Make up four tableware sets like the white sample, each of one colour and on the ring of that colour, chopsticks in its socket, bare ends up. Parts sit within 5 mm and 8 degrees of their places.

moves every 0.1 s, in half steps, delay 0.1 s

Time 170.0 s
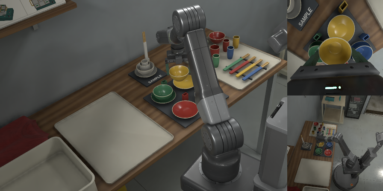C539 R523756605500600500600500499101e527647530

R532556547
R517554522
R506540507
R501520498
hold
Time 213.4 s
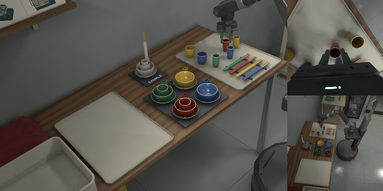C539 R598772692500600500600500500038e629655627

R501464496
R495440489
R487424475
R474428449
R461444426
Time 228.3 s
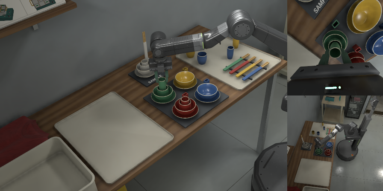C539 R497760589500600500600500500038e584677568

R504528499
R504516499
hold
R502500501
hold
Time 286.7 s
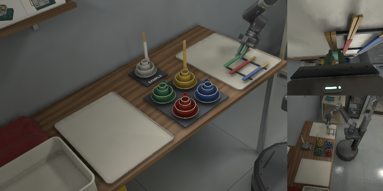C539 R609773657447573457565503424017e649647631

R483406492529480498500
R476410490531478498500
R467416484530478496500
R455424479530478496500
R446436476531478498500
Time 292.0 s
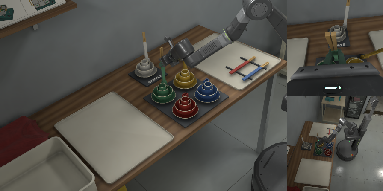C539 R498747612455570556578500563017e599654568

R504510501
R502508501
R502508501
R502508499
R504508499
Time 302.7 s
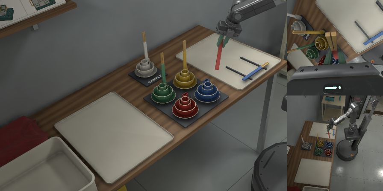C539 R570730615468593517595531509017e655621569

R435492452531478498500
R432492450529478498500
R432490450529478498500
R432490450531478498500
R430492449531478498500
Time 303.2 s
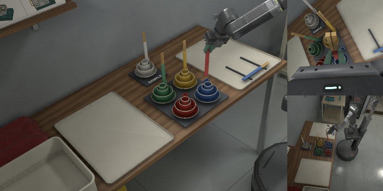C539 R552727601465586536591522535017e644624564

R427496447531478498500
R427500447531478498500
R427508445529478498500
R429520447529480498500
R443542458523484500500
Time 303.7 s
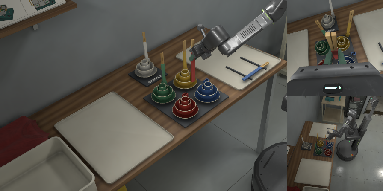C539 R531728586458575551582506557017e627632556

R459560470515488500500
R479556485506494500500
R496540495
R504520499
hold
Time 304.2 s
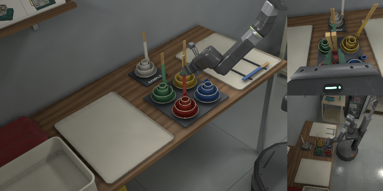C539 R523741580455570556578500563017e616639553

R502498501
hold
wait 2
R504496501
R505496503
hold
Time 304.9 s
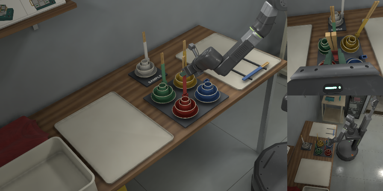C539 R524741581455570556578500563017e617639553

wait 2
R502500501
R502502501
R502504501
R502508501
R502510501
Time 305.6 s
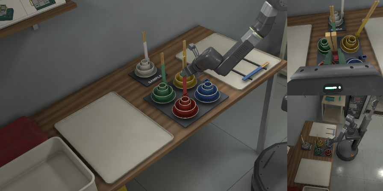C539 R524742581455570556578500563017e616639553

R502510501
R502508501
R502510499
R504510499
R504510499
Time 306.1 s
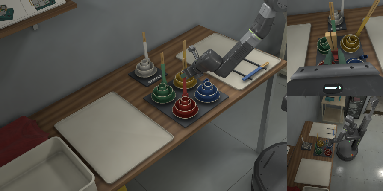C539 R524745581455570556578500563017e614641553

R502508501
R502508501
R502508501
R502510499
R502510499
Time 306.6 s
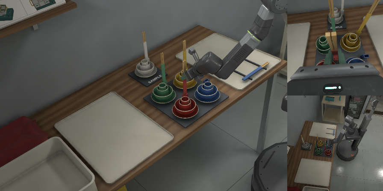C539 R524749581455570556578500563017e612642553

R502510499
R502510501
R502508501
R502508499
R502508499
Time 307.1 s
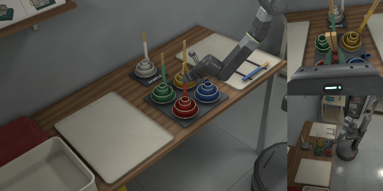C539 R524751581455570556578500563017e611643553

R502510501
R502510501
R504508501
hold
hold
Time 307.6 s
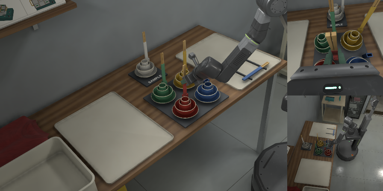C539 R524754581455570556578500563017e609645553

hold
R502500499499500498519
hold
R502500501500500500500
hold
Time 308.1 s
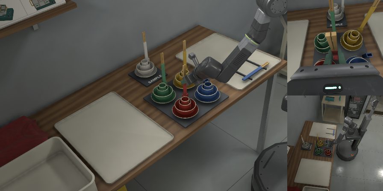C539 R524754581455570556578500563017e609645553

R502500501
hold
R507494494
R515486486
R527474470
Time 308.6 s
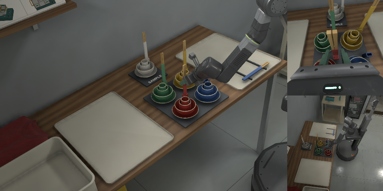C539 R525753580455570556578500563036e610644552

R541460453
R546444448496502501495
R544432457488508501500
R538424473480514501500
R536416494476518503500
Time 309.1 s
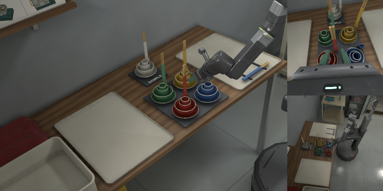C539 R535738568457574552581506558031e626633548

R535418515471520502500
R541428536469522502500
R550448553469522502500
R558470561469522502500
R565492561469522502500
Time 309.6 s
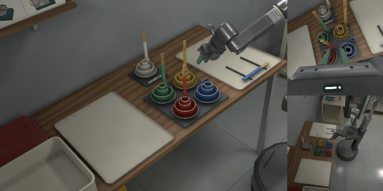C539 R547722578464586537590522538031e646623557

R566510559470522504500
R567520554472522504500
R568528550471522502500
R567534546469522502500
R566536542469522502500
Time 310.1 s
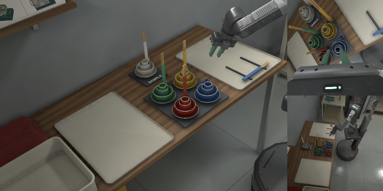C539 R565728593467593518594532511031e657620564

R565540540469522502500
R564542538469522502500
R562542537469522502500
R562544535471520502500
R562546535471520502500
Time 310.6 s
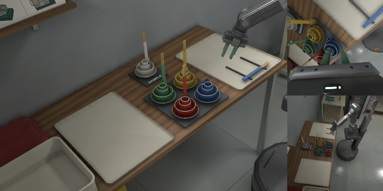C539 R582739603466594498593533482031e660620570

R563546534469522502500
R563546534469522502500
R562546535469522502500
R562544535469522502500
R564544536469522502500
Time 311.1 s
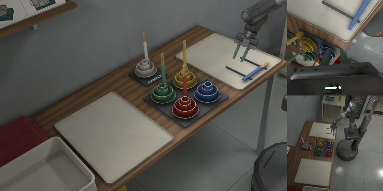C539 R599752612461590479585527455031e655622583

R564546538469520502500
R564548538470520504500
R566548538470522504500
R566548538471522502500
R567548540471520502500
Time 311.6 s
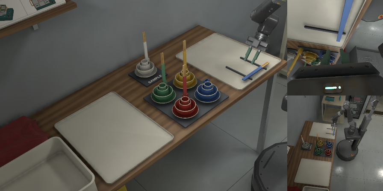C539 R618766624451579462572512431031e653632609

R565546540471520502500
R557540534475516501500
R542530524484512500500
R524518512492508500500
R511506501
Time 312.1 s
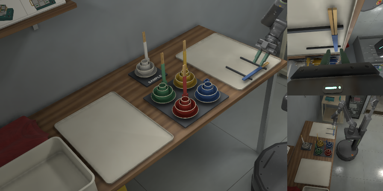C539 R630775631445571456563500422031e659643630

R501500498500500500500
R499498498
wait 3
R497500497
hold
R499500496
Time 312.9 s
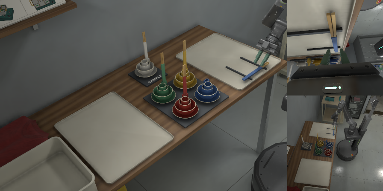C539 R630775631445571456563500422031e659643630

hold
hold
R501508498
R501520498
R501534498
R501542496
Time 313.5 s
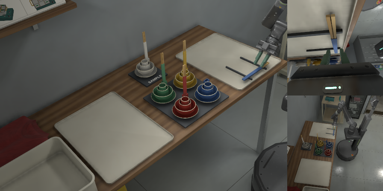C539 R630779631445571456563500422031e658647633

R501538498
R501526498
R499512498
hold
hold
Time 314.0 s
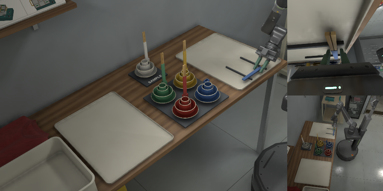C539 R630785631445571456563500422031e657652638

R501500498500500500477
hold
hold
hold
hold
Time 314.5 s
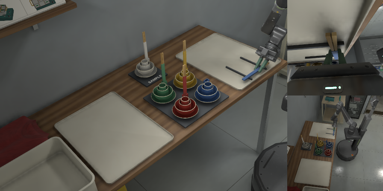C539 R630785631445571455563500422017e657652639

hold
R499496498
R499482498
R501464498502498499500
R501446498506496498500
R499432496510492499500
R495428495518486499500
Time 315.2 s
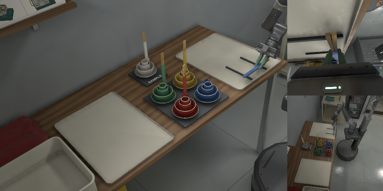C539 R630777631446572457564502424017e659642628

R493432496526480497500
R486438495530478496500
R479442493531478498500
R474446489531480498500
R470450488531480498500
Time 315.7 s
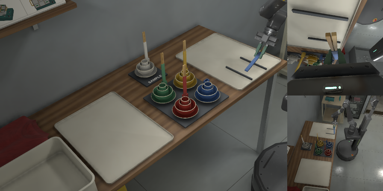C539 R626759630455583467578518439017e660627602

R465456487531478498500
R459462486531478498500
R456468485531478498500
R456470483531478498500
R454474484531480498500
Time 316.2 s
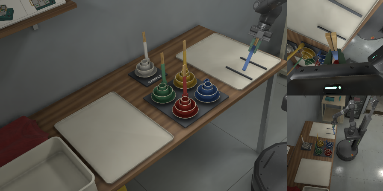C539 R616749626463592484588529464017e663621582

R452476482531480498500
R450480483531478498500
R450482483531478498500
R450484485531480498500
R450484485531480498500
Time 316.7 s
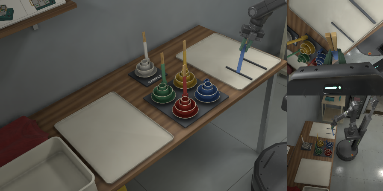C539 R602743622467594505594533491017e664619573

R452486482531480498500
R454488484529480498500
R456490485524482497500
R457490487522484498500
R459490486522484498500
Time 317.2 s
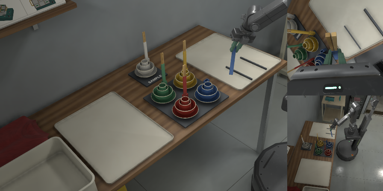C539 R589740618467592523594529516017e661620569

R461490488522484498500
R463490487522484498500
R461488488523484500500
R459488486523484500500
R456488485522482498500
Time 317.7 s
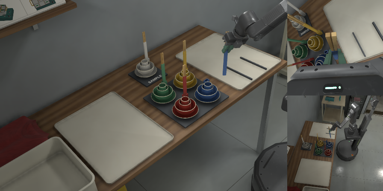C539 R578737614465586537591522536017e655621568

R450488483524480497500
R445488480529480498500
R440492479531480498500
R438496478529478498500
R445510480525482499500
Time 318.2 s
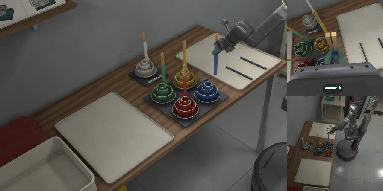C539 R563735609459576551583508555017e645624567

R456522483520486499500
R473528491
R491528496502496501500
R500516500
R502504501500500500500
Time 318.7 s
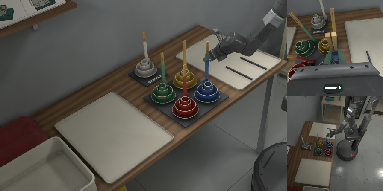C539 R555741606455570556578500563017e635628568

hold
hold
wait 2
R504498501
hold
hold
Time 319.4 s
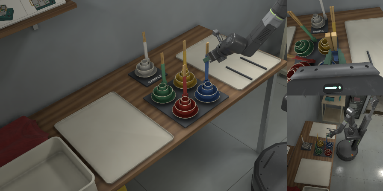C539 R555741606455570556578500563017e635628568

R502500501
hold
R502498501
R502498501
R501500502
R501504502
R500508500
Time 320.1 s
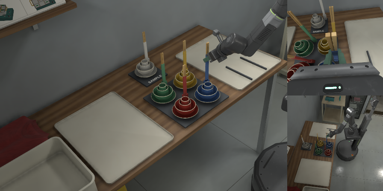C539 R555742606455570556578500563017e634628569

R502510499
R502510499
R502510501
R502510501
R502510499
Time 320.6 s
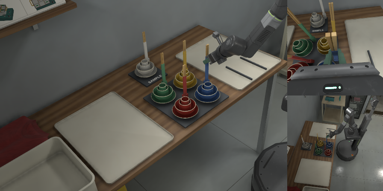C539 R555745607455570556578500563017e632629570

R502510499
R502510499
R502510499
R502510499
R502510501
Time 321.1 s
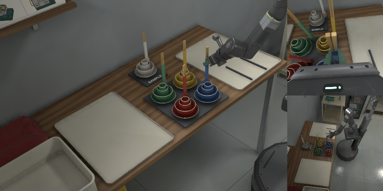C539 R555748606455570556578500563017e629631570

R502510501499500498500
R502510499
R502508499
R502508499
R502510501
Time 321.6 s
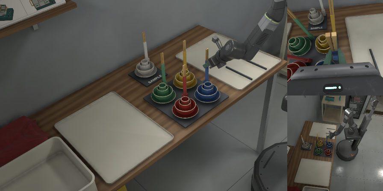C539 R555751606456570556578499563017e627632571

R502510501
R502510499
R502510499
R502508499
hold
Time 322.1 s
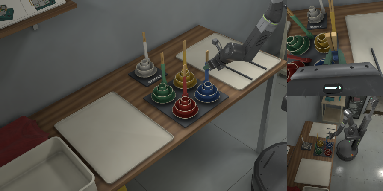C539 R555754606456570556578499563017e624634572

hold
hold
R502498501500500500519
hold
hold
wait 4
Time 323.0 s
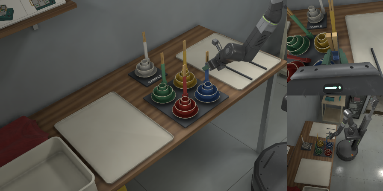C539 R555754606456570556578499563036e624634572

hold
R507496494
R513490486
R524476475
R533462462
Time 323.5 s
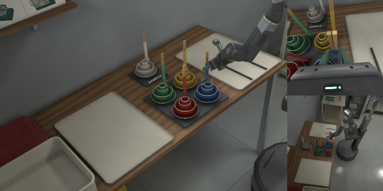C539 R557752604456570556578499563036e627632570

R538448456
R534438459
R530432467
R527434470
R522446475
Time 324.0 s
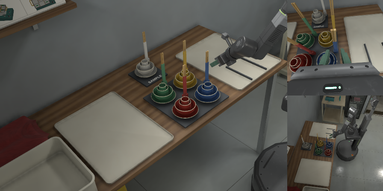C539 R565737594455570555578500563036e647623562

R516462483
R508478492
R503490497
hold
hold
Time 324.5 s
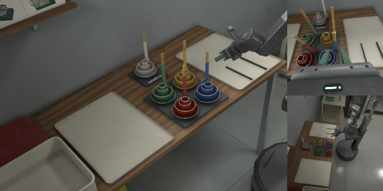C539 R568730590456570556578499563036e654621560

hold
hold
hold
R501500502
hold
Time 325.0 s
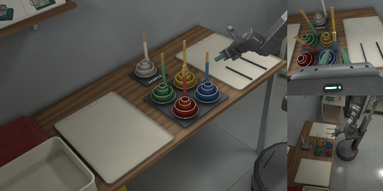C539 R568730591456570556578499563036e653621560

hold
hold
hold
hold
hold
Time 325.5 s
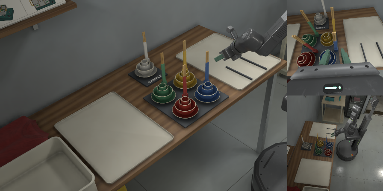C539 R568730591456570556578499563036e653621560

done
